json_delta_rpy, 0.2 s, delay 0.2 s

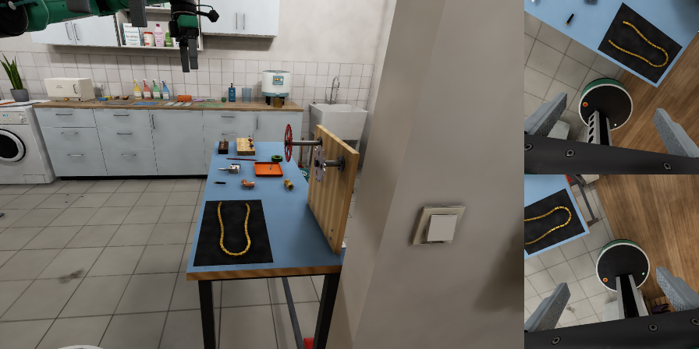R 500 35 1404, 0 0 -100, 0 -100 0, 110. L 435 472 1330, 6 -9 -99, 52 -85 11, 110. Camera 724 -326 1350, -7 91 -40, 100 9 3

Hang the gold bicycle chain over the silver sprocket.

{"left": {"position": {"x": 12.9, "y": 12.3, "z": -61.1}, "rotation": {"roll": -2.1, "pitch": 2.4, "yaw": 14.2}}}
